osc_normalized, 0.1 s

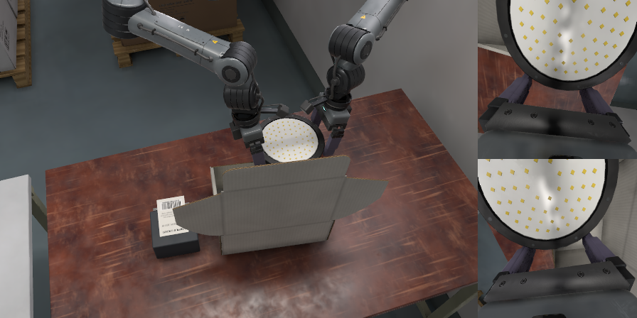R 572 -92 194, 7 16 -98, 100 0 7, 93. L 571 96 195, 7 -15 -99, -100 -2 -6, 94. Base. Camera 1234 -289 1102, -57 13 -81, 23 97 0

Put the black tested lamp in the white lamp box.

[0.000, 0.000, 0.000, 0.000, 0.000, 0.000, -0.95, 0.000, 0.000, 0.000, 0.000, 0.000, 0.000, -1.00, 0.012, -0.011, -0.017]
